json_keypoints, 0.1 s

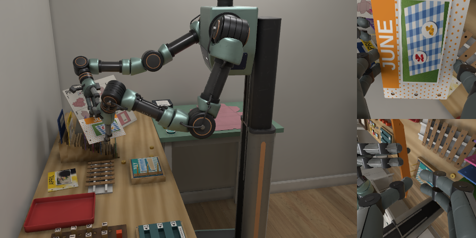R 577 21 247, -36 66 -66, 36 -55 -75, 10, tips 0 -14 146, 12 13 147, -12 13 147. L 552 124 206, 36 -58 -73, -42 60 -68, 105, tips 0 63 146, 12 -60 146, -12 -59 146. Base. Camera 305 1365 668, -5 -94 -33, -100 5 -1
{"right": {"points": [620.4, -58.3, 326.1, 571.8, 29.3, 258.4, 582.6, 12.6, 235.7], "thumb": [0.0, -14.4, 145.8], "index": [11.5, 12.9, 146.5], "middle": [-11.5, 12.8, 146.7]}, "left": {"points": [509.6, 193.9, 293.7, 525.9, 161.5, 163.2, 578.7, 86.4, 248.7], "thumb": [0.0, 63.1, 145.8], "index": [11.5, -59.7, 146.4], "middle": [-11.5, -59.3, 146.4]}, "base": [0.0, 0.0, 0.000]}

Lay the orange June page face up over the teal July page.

{"right": {"points": [621.6, -61.2, 325.3, 573.1, 26.7, 257.8, 583.8, 10.1, 235.2], "thumb": [0.0, -14.1, 145.7], "index": [11.5, 12.7, 146.4], "middle": [-11.5, 12.7, 146.8]}, "left": {"points": [510.8, 191.4, 293.7, 530.0, 154.9, 168.1, 576.7, 88.5, 243.3], "thumb": [0.0, 53.5, 147.0], "index": [11.5, -52.0, 147.5], "middle": [-11.5, -51.6, 147.5]}, "base": [2.6, -4.0, -0.086]}
